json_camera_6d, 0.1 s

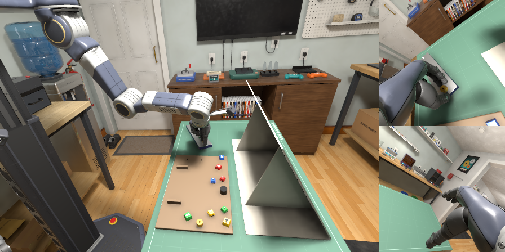R -209 154 208, 61 79 8, 62 -41 -67, 96, tips 15 -12 123, 21 106 124, 4 106 125, -13 107 122, -28 104 102. L 63 61 772, 8 87 49, 3 49 -87, 20, tips 15 -29 125, 23 -64 125, 7 -64 125, -10 -40 66, -22 -39 60. Base. Camera 471, -7 -87 -49
{"right": {"position": [-0.209, 0.154, 0.208], "rotation": [0.490, -0.462, 0.739, 0.619, -0.413, -0.668], "gripper": 0.096, "thumb": [0.015, -0.012, 0.123], "index": [0.021, 0.106, 0.124], "middle": [0.004, 0.106, 0.125], "ring": [-0.013, 0.107, 0.122], "little": [-0.028, 0.104, 0.102]}, "left": {"position": [0.063, 0.061, 0.772], "rotation": [0.996, -0.084, -0.016, 0.027, 0.493, -0.870], "gripper": 0.020, "thumb": [0.015, -0.029, 0.125], "index": [0.023, -0.064, 0.125], "middle": [0.007, -0.064, 0.125], "ring": [-0.010, -0.040, 0.066], "little": [-0.022, -0.039, 0.060]}, "base": [0.000, 0.000, 0.000]}

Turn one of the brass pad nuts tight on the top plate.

{"right": {"position": [-0.210, 0.154, 0.208], "rotation": [0.490, -0.462, 0.739, 0.619, -0.412, -0.668], "gripper": 0.096, "thumb": [0.015, -0.012, 0.123], "index": [0.021, 0.106, 0.124], "middle": [0.004, 0.106, 0.125], "ring": [-0.013, 0.107, 0.122], "little": [-0.028, 0.104, 0.102]}, "left": {"position": [0.062, 0.061, 0.770], "rotation": [0.977, -0.157, 0.141, 0.200, 0.472, -0.859], "gripper": 0.020, "thumb": [0.015, -0.029, 0.125], "index": [0.023, -0.064, 0.125], "middle": [0.007, -0.064, 0.125], "ring": [-0.010, -0.040, 0.065], "little": [-0.021, -0.039, 0.060]}, "base": [0.000, 0.000, 0.000]}
